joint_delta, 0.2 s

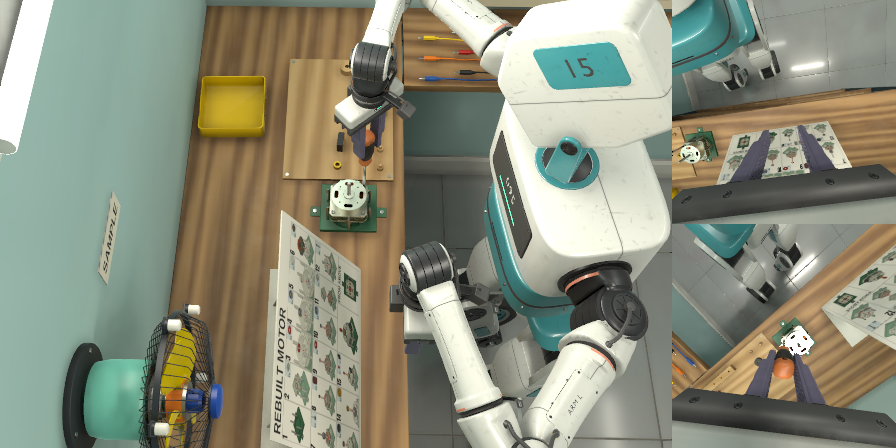R joints 96 60 -77 126 -76 103 -53, 345 -237 223, 0 0 -100, 85 52 0, 31. L joints 109 47 -79 121 -66 104 -111, 339 177 283, 0 0 -100, 16 99 0, 51. Torso joints 371. Base. Camera 526 628 1578, -6 -46 -89, -99 14 -1

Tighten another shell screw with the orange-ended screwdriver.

R510500486496500493785491 L501500500499501501500500 B500500500
